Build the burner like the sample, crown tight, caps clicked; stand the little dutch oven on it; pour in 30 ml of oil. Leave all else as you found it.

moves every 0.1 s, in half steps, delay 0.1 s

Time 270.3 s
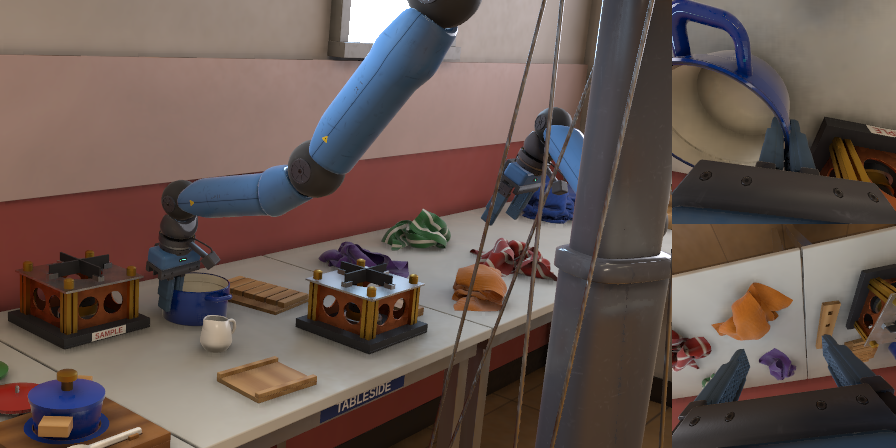C513 R591597712468591527435499424094e635576628 L423644669488598518434506425009e493560616

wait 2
L506476500498502501500
L512448498498504501500
L516416503502506499500
L526392502504506499500
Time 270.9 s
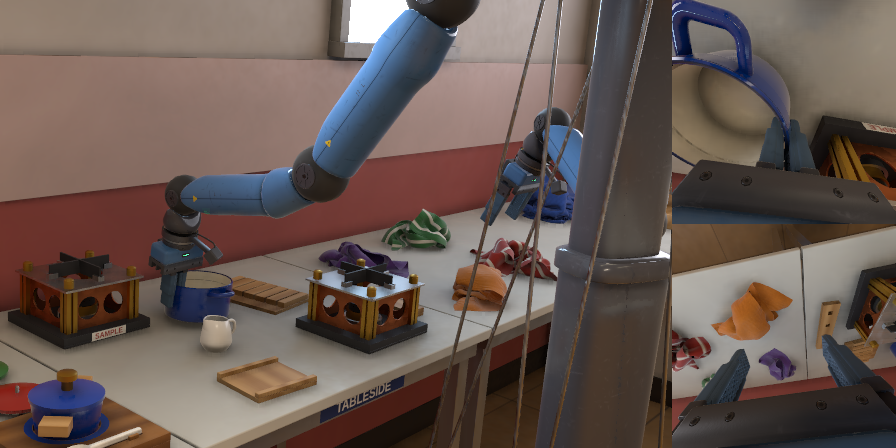C513 R591597713468591527435499424094e635576628 L425638668488598516432504427009e498564614

L542390501504506499500
L559402500504506499500
L575426499504506499500
L588444499504506499500
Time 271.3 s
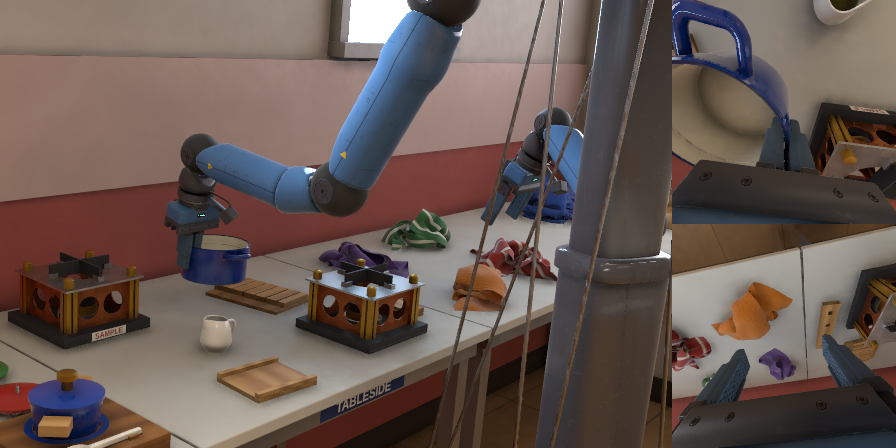C513 R591597713468591527435499424094e635576628 L438616668489598517428504431009e508569609

L601462499503508497500
L605472499503508497500
L606476497504506499500
L606476497504506499500
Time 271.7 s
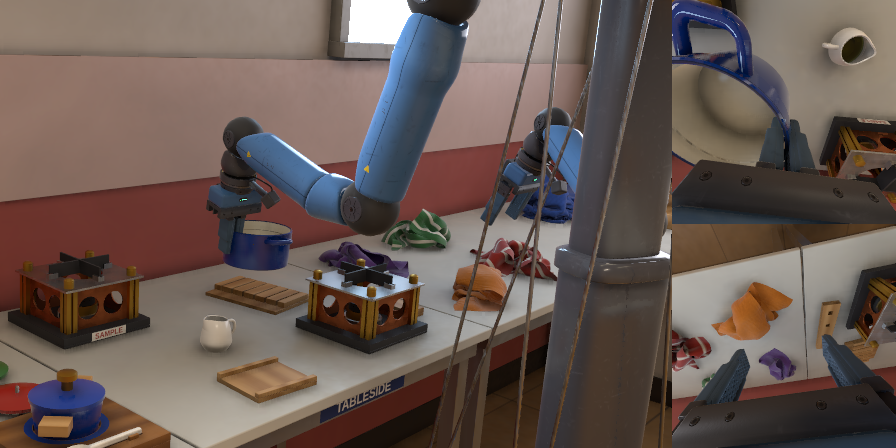C513 R591597713468591527435499424094e635576628 L461611667490598518424504435009e521574602

L606478497503506497500
L606478497503506497500
L606478497503508497500
L604480498503508497500
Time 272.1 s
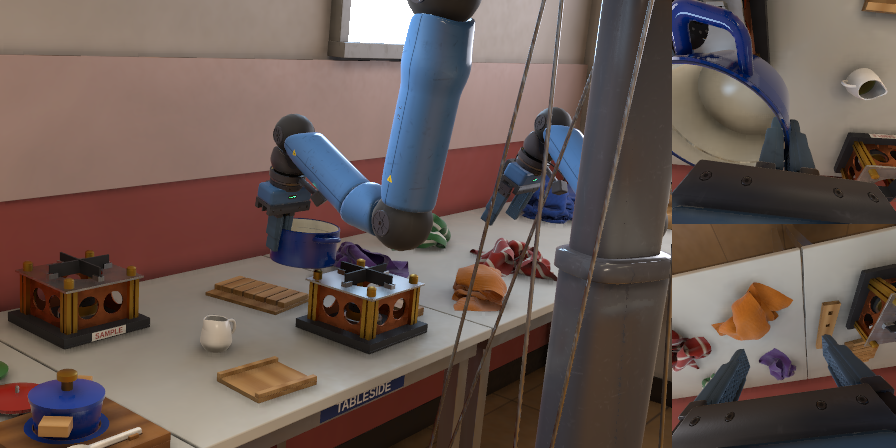C513 R591597713468591527435499424094e635576628 L481609667490598518422504438009e532576593

L604482498503508495500
L598486497503508495500
L575496499503506497500
L551504500
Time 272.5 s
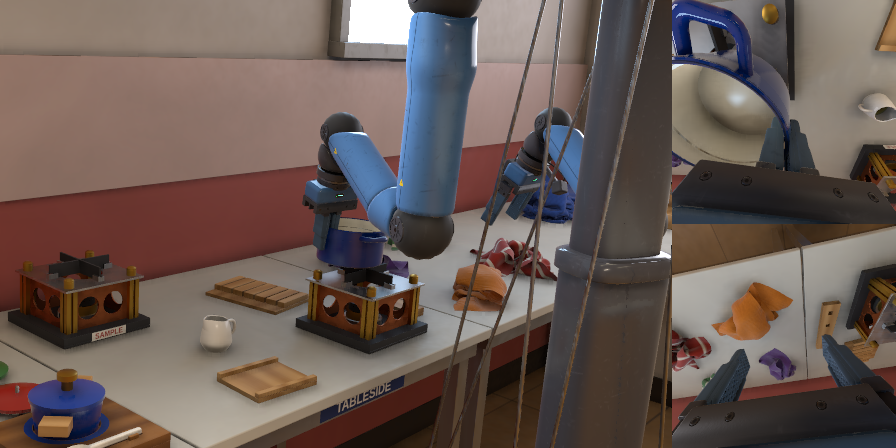C513 R591597713468591527435499424094e635576628 L502607666491598518418503443009e537576585

L523502501
L507496502
hold
L503492501504500494500
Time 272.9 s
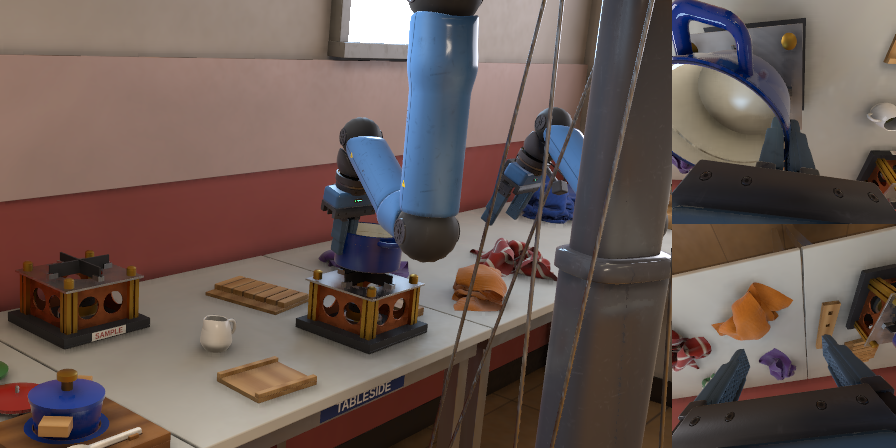C513 R591597713468591527435499424094e635576628 L506609666491598519418504443009e537576583

hold
hold
hold
hold
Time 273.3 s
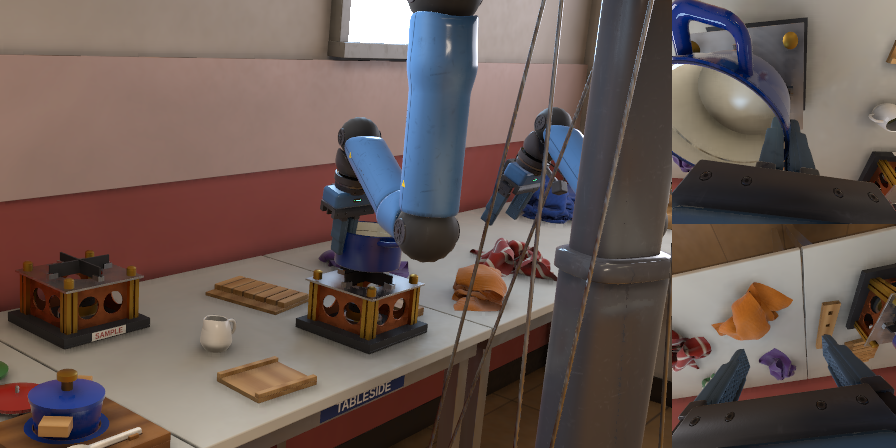C513 R591597713468591527435499424094e635576628 L507609666492598519418505443009e537576583

L502494499503500495500
L504492499
L504492499
hold
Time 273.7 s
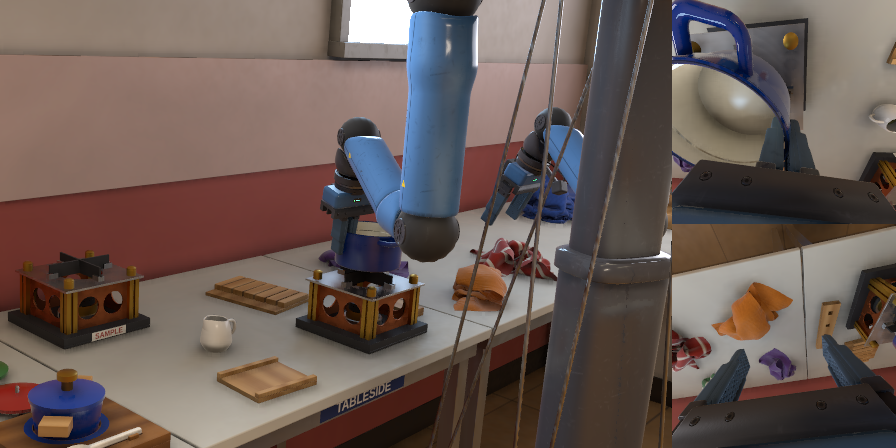C513 R591597713468591527435499424094e635576628 L507608666493598520418505443009e537576583

hold
L502492499
L501488497
L501484496
L501484496
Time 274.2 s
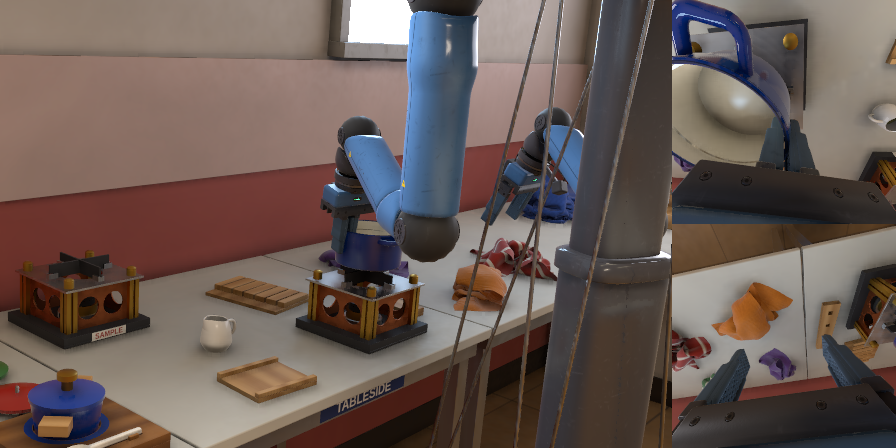C513 R591597713468591527435499424094e635576628 L507607666493598520418505443009e537576583

hold
L502490499
hold
hold
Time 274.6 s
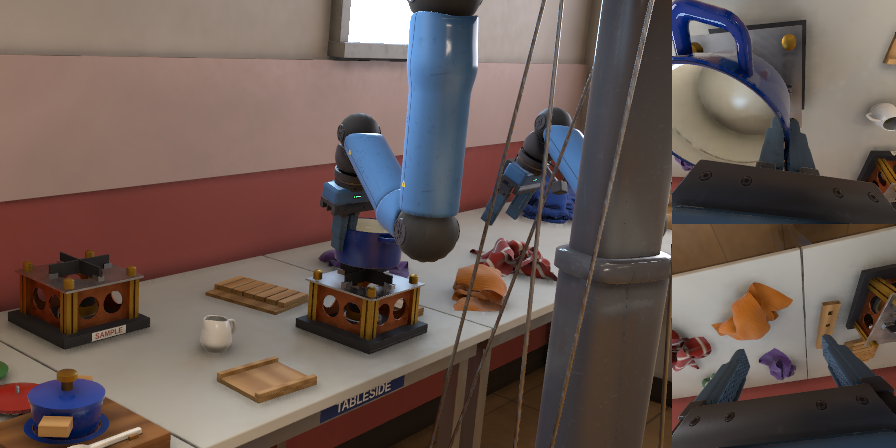C513 R591597713468591527435499424094e635576628 L506607665493598520418505443009e537576583

hold
L502500499500500500517
hold
hold
hold
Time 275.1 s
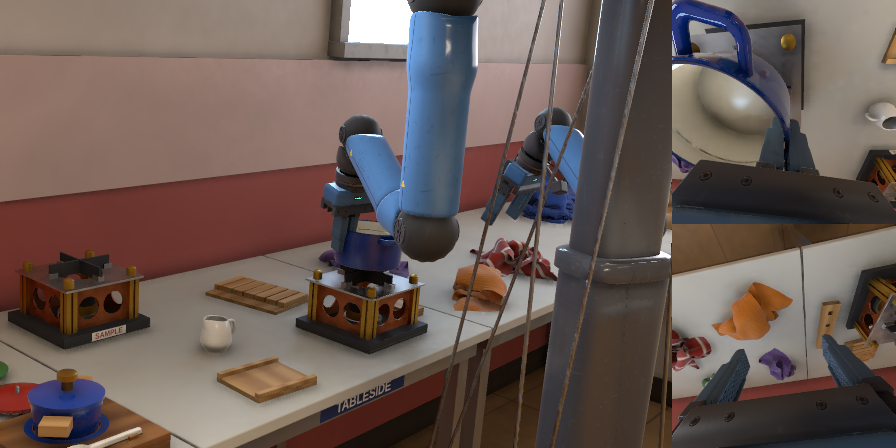C513 R591597713468591527435499424094e635576628 L506607665491598518418503443009e537576583

hold
hold
hold
hold
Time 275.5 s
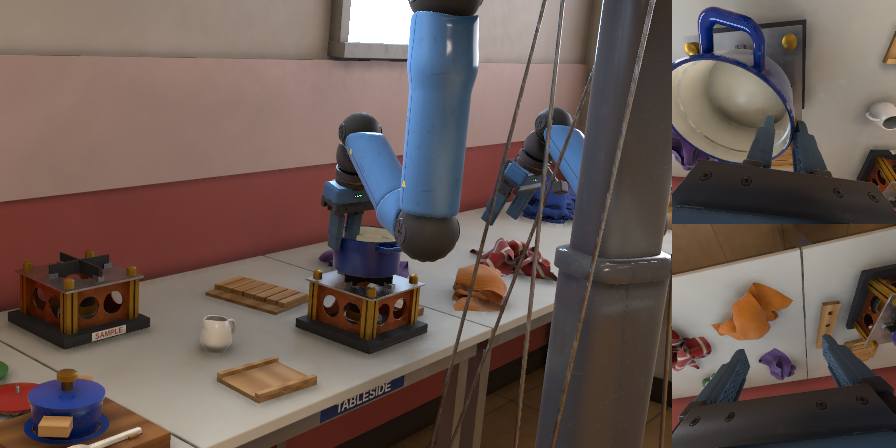C513 R591597712468591527435499424094e635576628 L507606665493598520418505443026e537576583

hold
L502500499
hold
hold
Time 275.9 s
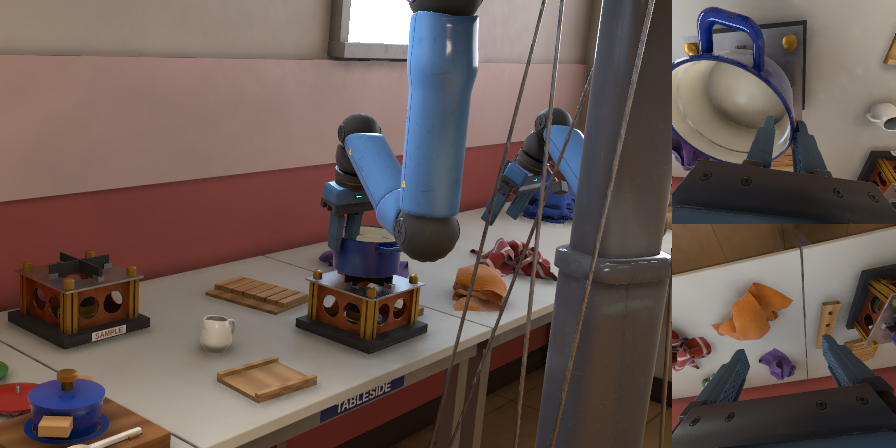C513 R591597712468591527435499424094e635576628 L507607665493598520418505443026e537576583

hold
hold
hold
L498500501
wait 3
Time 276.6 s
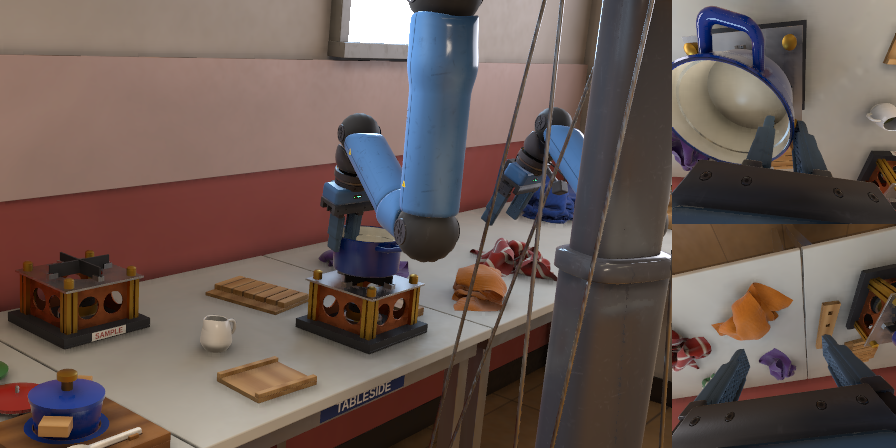C513 R591597712468591527435499424094e635576628 L507607665493598519418505443026e537576583

R500494500 L499494498
R500482500e501482497 L499480498e500482500
R500466500e501464497 L500466500e500464500
R500458500e501456497 L500458500e500456500
R501458497e501458497 L502458499e500458500
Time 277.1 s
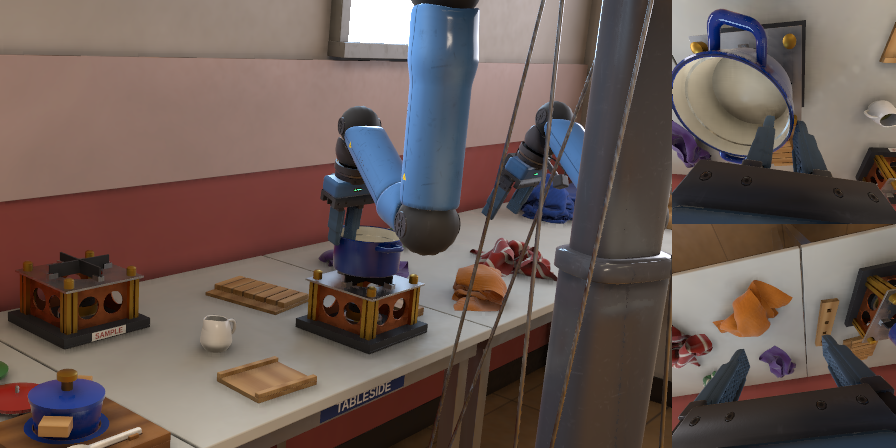C513 R591590713468591527435499424094e635569628 L506600665493598519418505443026e537570584

R500466500e501462497 L500466500e501462497
R500482500e501478497 L500482500e501478497
hold
hold
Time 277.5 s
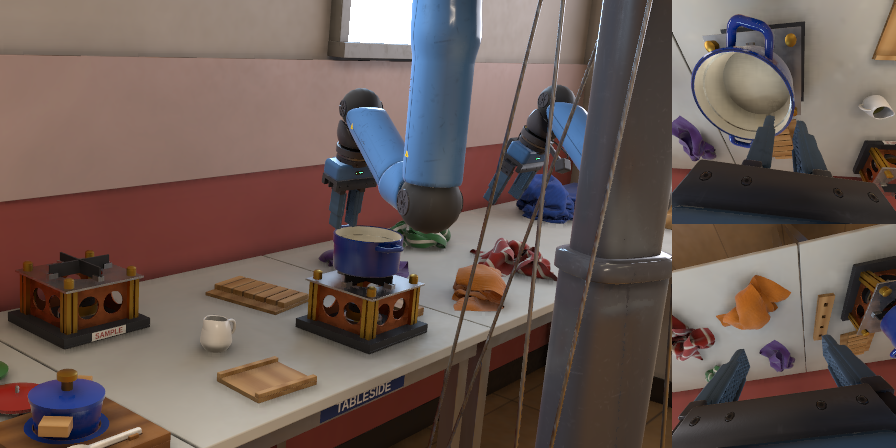C513 R591586712468591527435499424094e635564627 L507595665493598520418505443026e537565583

hold
hold
L482504491500476494504
L464512480498450488509
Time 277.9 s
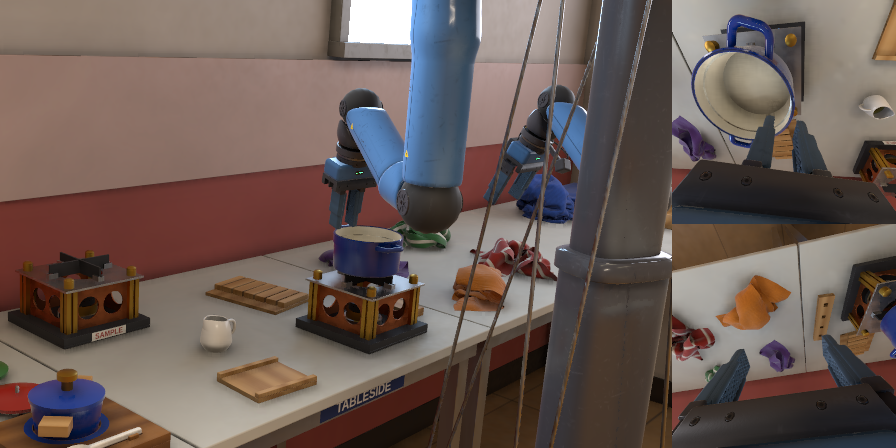C513 R591586712468591527435499424094e635564628 L505596665493598519422507437026e537565583

L453516473495438485500
L446518471494434483515
L444518470494430483500
L442518471495430485507
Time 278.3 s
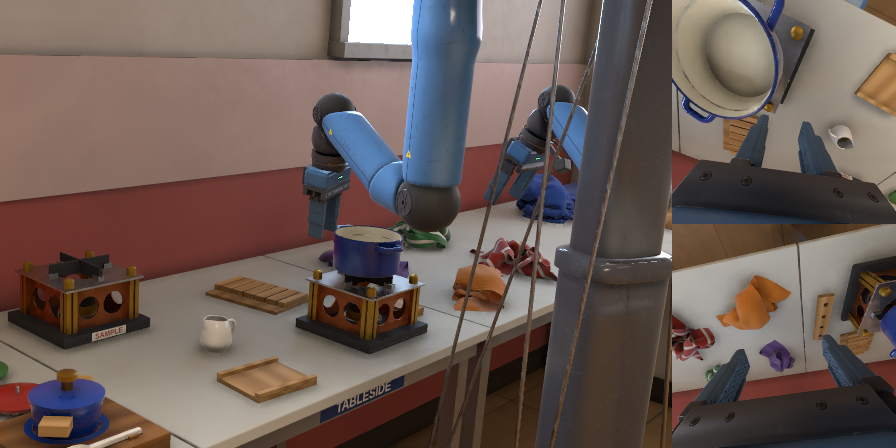C513 R591586712468591527435499424094e635564628 L492600657499599513471512405047e537565586

L437520468495432485500
L434522465495432485508
L428524460495432485500
L422526460497434484509
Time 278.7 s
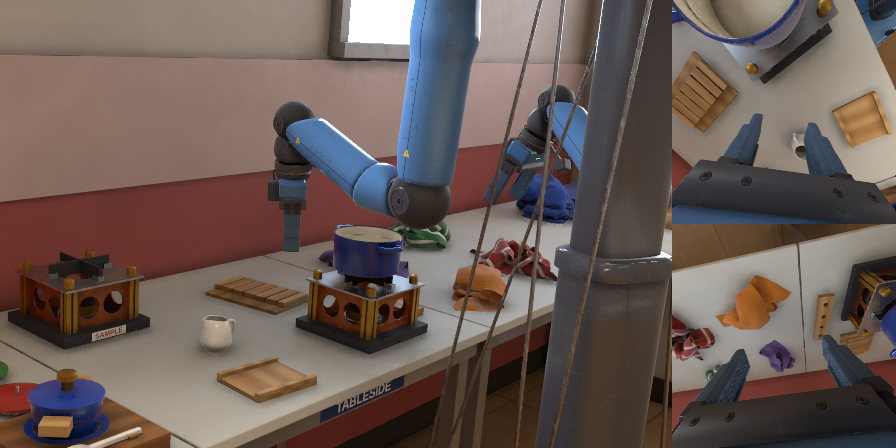C513 R591586712468591527435499424094e635564628 L479605650505599510518509402055e533565591

L422532460495440485500
L424540462496446487509
L430552466497454490500
L438562470498462492507
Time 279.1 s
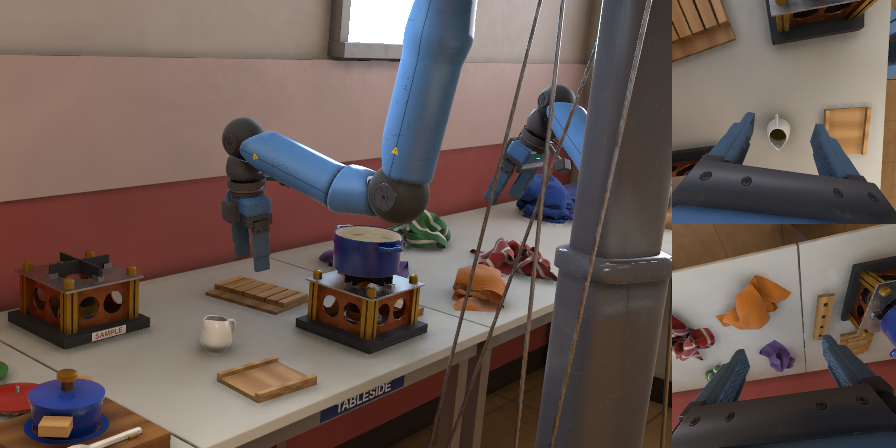C513 R591586712468591527435499424094e635564628 L462614642511599511558503418073e524564594

L450572476496472495500
L462574481497482499504
L475562487500492500500
L485544492
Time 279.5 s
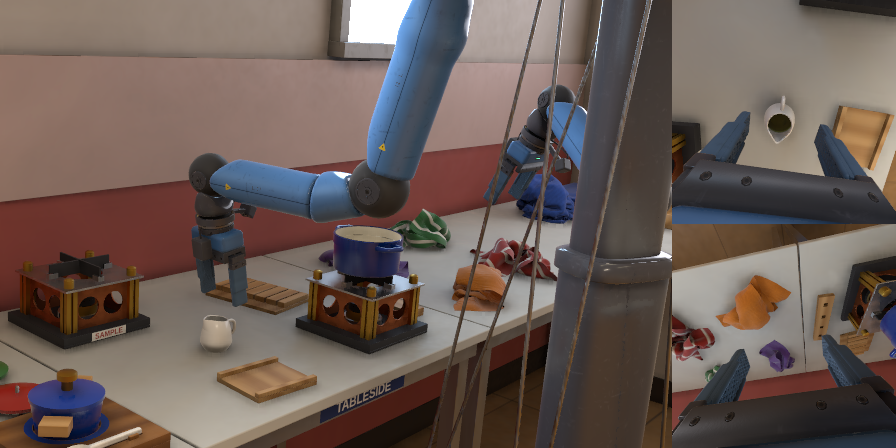C513 R591586712468591527435499424094e635564628 L453630637513598512570499429084e517562596

L492522496
hold
hold
hold
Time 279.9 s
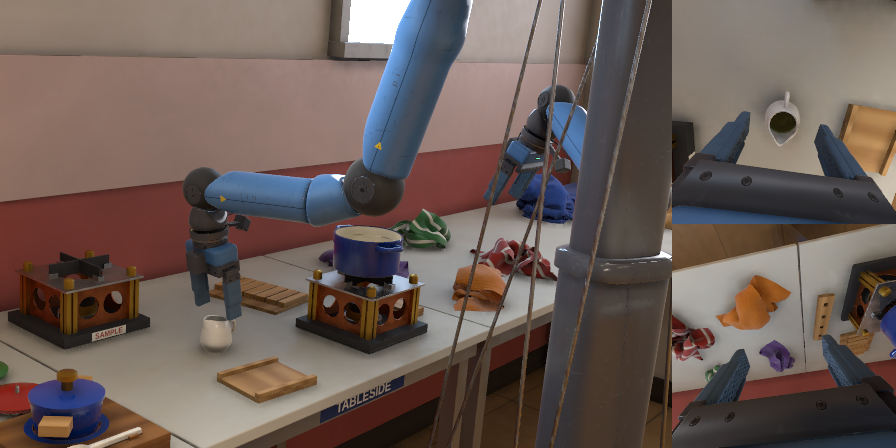C513 R591586712468591527435499424094e635564628 L452633636513598512570500428084e516562596

hold
L500518500500498500500
L500534500
L499540498500498500500
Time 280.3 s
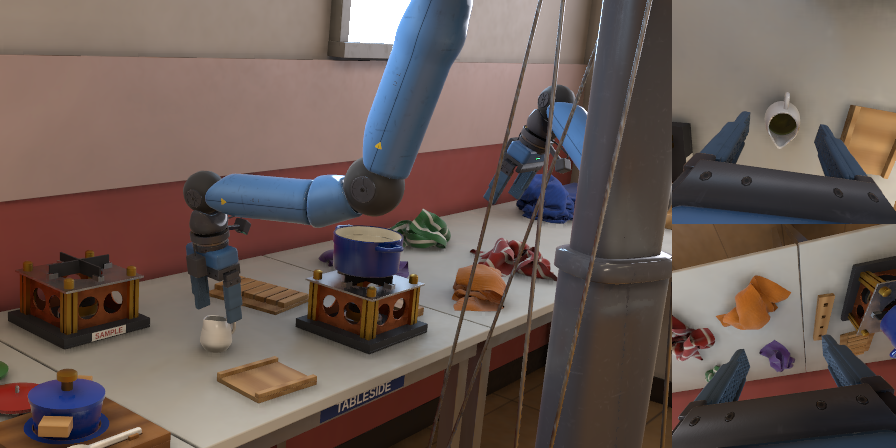C513 R591586712468591527435499424094e635564628 L452637637513598512570500429084e516562597

L497540499
L500538500
L500536500
L500532500
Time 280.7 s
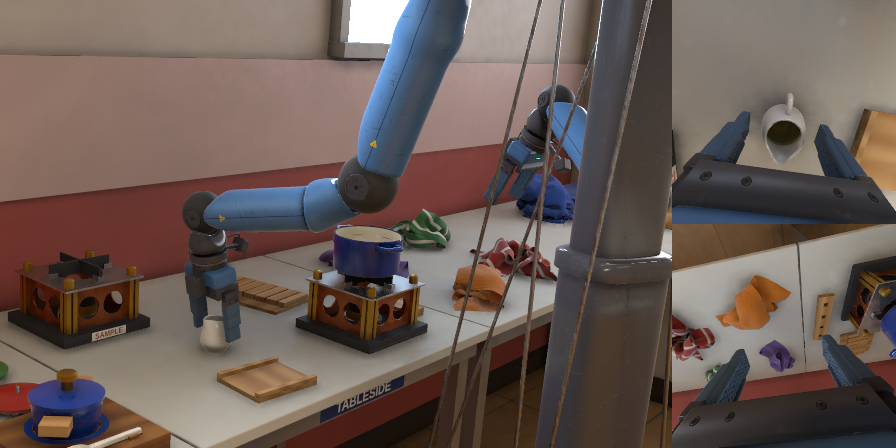C513 R591586712468591527435499424094e635564628 L452646636513598512571500429084e513561598

L500526500
L500516500
hold
hold
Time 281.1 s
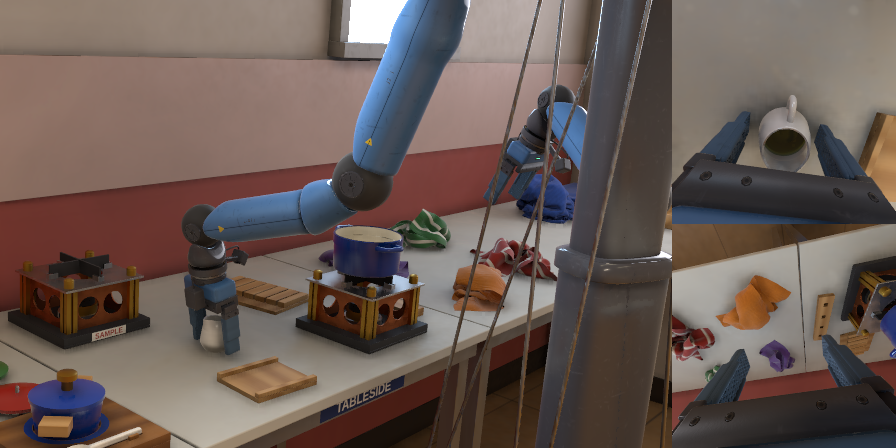C513 R591586712468591527435499424094e635564628 L452649636512598512571500429084e512561598

L502498499500500500460
L502500499500500500460
L500500500500500500460
hold
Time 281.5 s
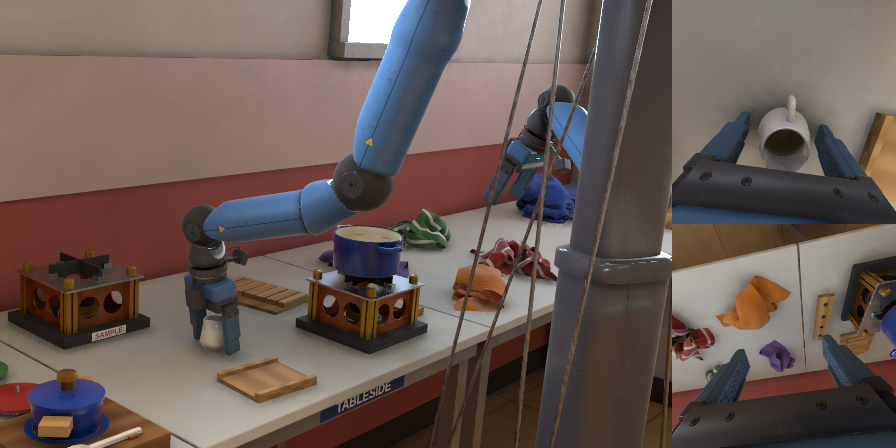C513 R591586712468591527435499424094e635564628 L452649636513598512571500429083e512561598

hold
L502500499500500500460
L502500499500500500460
L500500500500500500490
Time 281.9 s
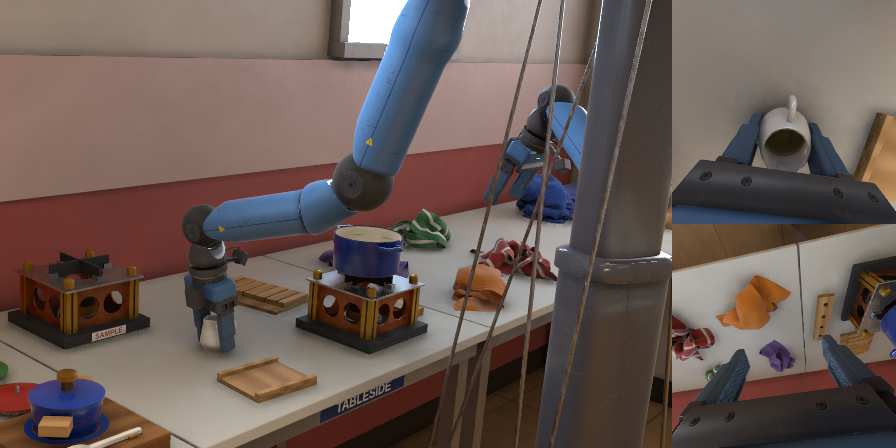C513 R591586712468591527435499424094e635564628 L452649636513598512571500429057e512561598

L500500500500500500490
L500500500500500500490
hold
hold
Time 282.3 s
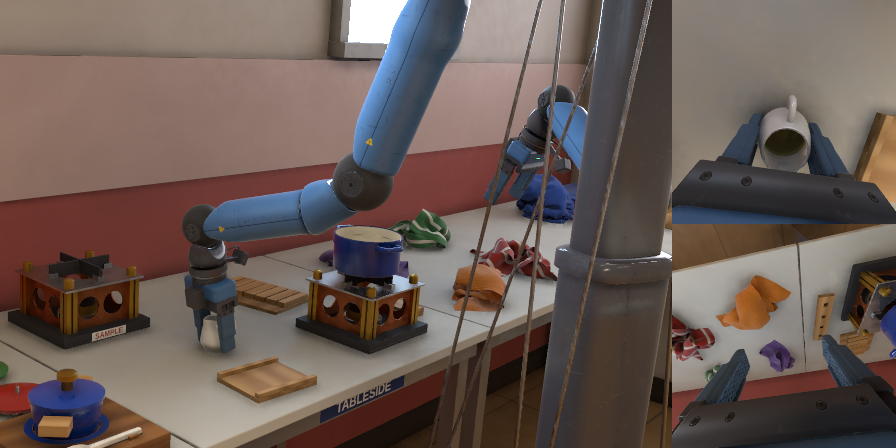C513 R591586712468591527435499424094e635564628 L452649636513598512571500429057e512561598

hold
hold
hold
L500476500
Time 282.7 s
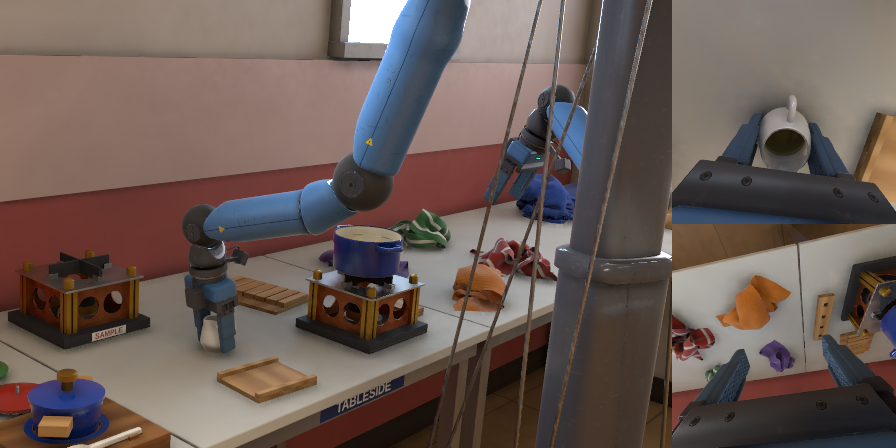C513 R591586712468591527435499424094e635564628 L452649636513598512571500429057e512561598

L500452500500498500500
L500430500502498499500
L500412500501498497500
L503404501501498497500
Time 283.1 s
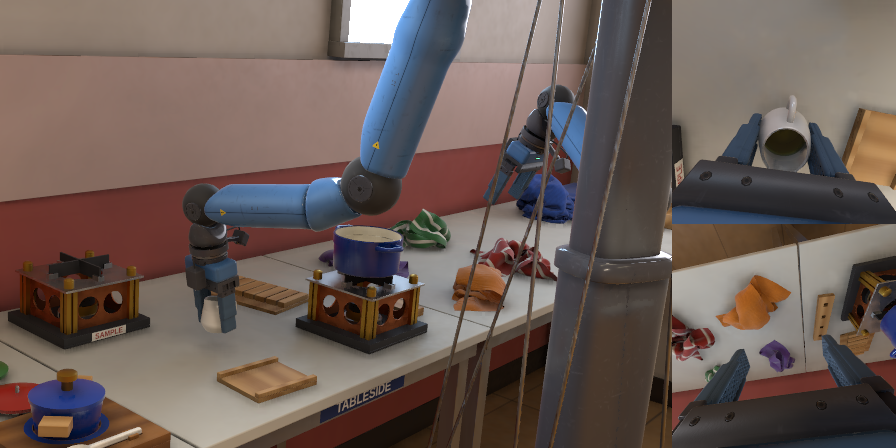C513 R591586712468591527435499424094e635564628 L452635636513598513572500430057e516562596

L503402503503498497500
L511406507503498497500
L520408515503498495500
L535416524503498495500
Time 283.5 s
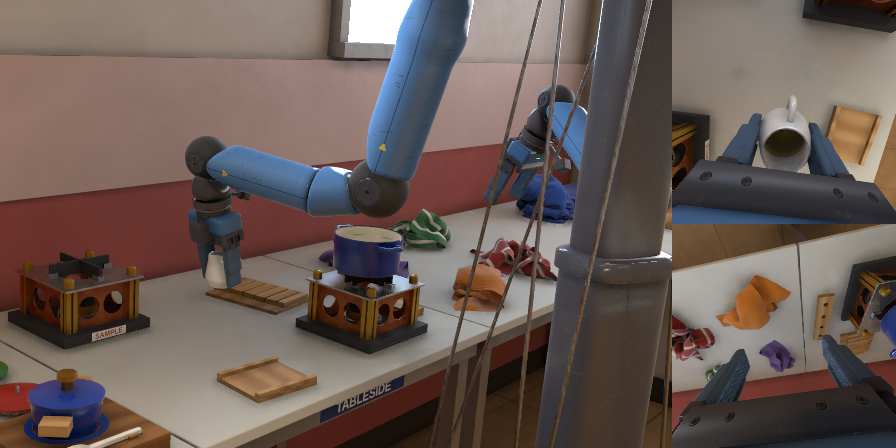C513 R591586712468591527435499424094e635564628 L455611639515598516573500432057e518563596

L551426534503498497500
L565442544503498497500
L572456548503498497500
L577468550503498497500
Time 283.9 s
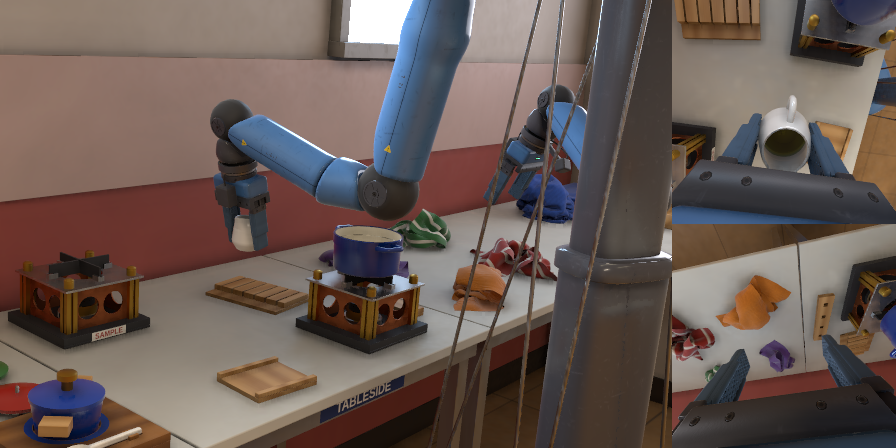C513 R591586712468591527435499424094e635564628 L468600647516597518574500433057e524564595

L581478554504498494500
L581484556505496496500
L583488555503496497500
L583488553503498497500
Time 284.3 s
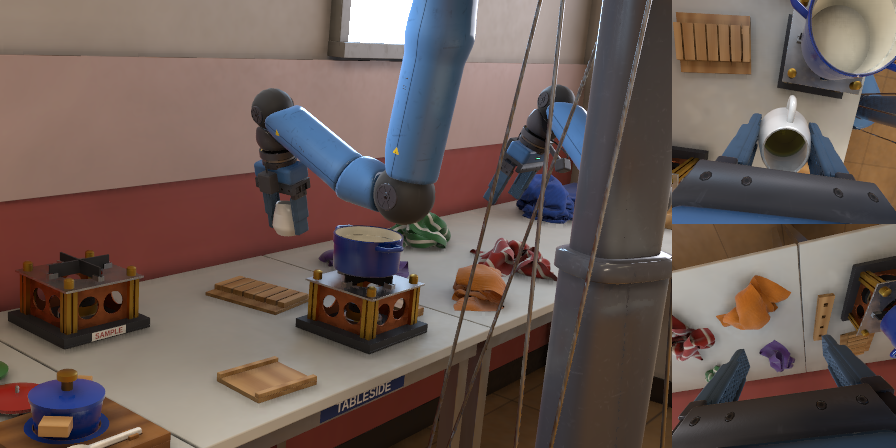C513 R591586712468591527435499424094e635564628 L488596661517596520576500435057e529564594

L583488553503498497500
L581488556503498497500
L581488556503498497500
L581488556505498496500
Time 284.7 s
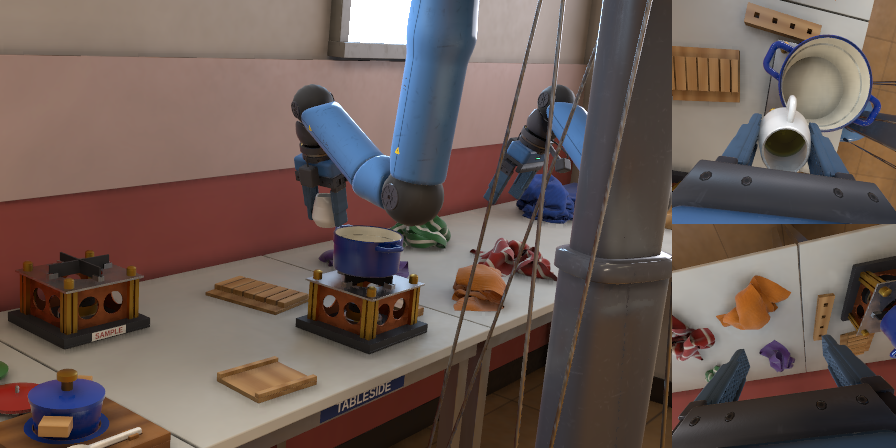C513 R591586712468591527435499424094e635564628 L504594671518596522577500436057e532565594

L581488556505498496500
L581488556503498497500
L581488556503498497500
L579488554505498496500
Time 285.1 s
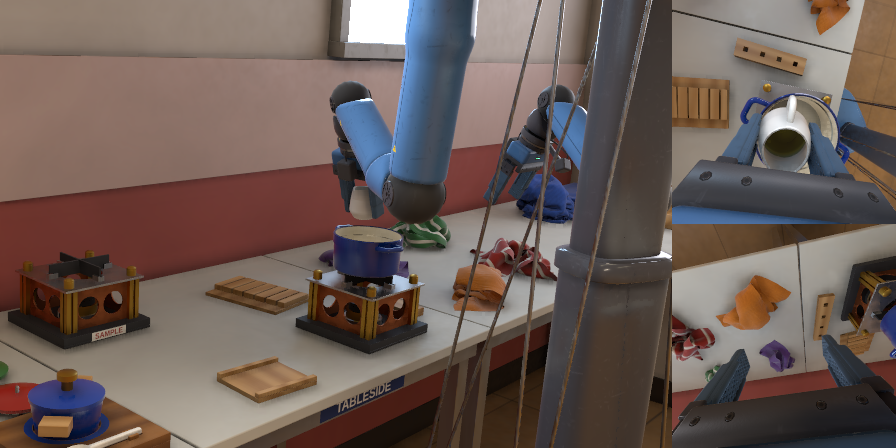C513 R591586712468591527435499424094e635564628 L522591683520595524578500437057e533564598

L572488548506498494500
L553486533513498487500
L531486517524498482500
L508488499529500478500
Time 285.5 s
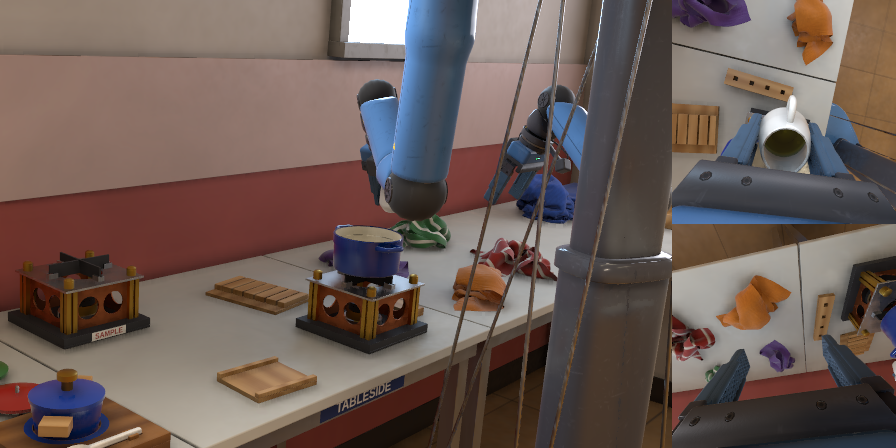C513 R591586713468591527435499424094e635564628 L534588691529588537578500438057e534564598

L492490490530500476500
L487492485530500476500
L487494485529500478500
L487496487525500481500
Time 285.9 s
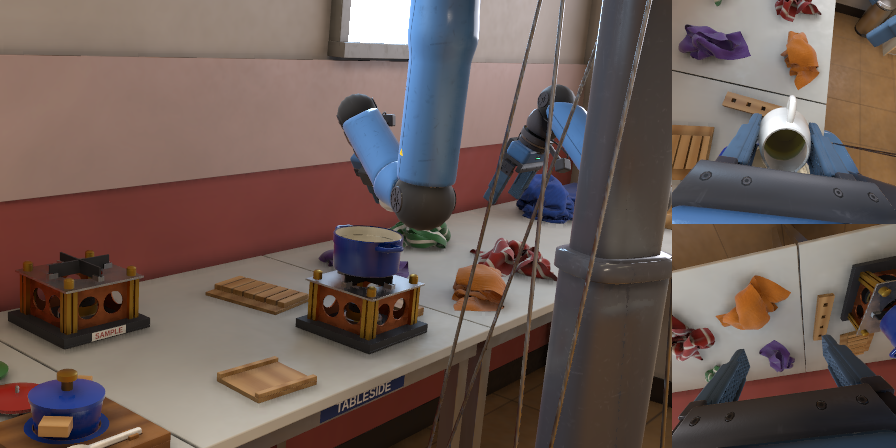C513 R591586712468591527435499424094e635564628 L532587688542574553578500438057e536565586

L490498489520500483500
L496500493511498490500
hold
hold
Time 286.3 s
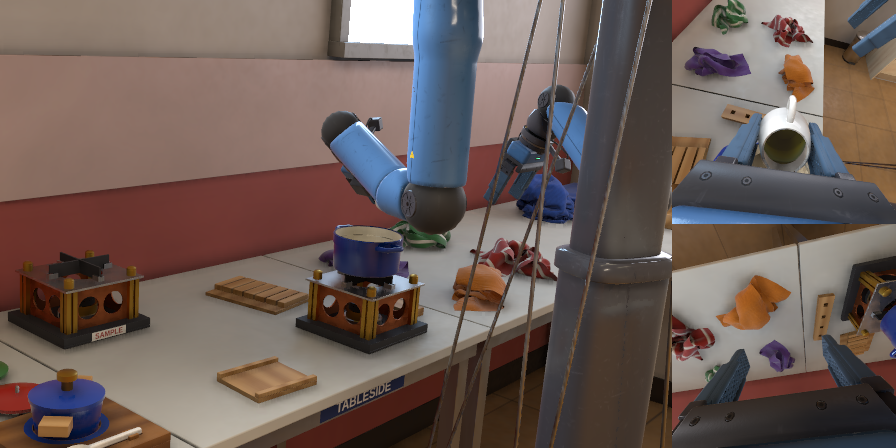C513 R591586712468591527435499424094e635564628 L531587686547564560579500438057e539565581

hold
hold
hold
hold
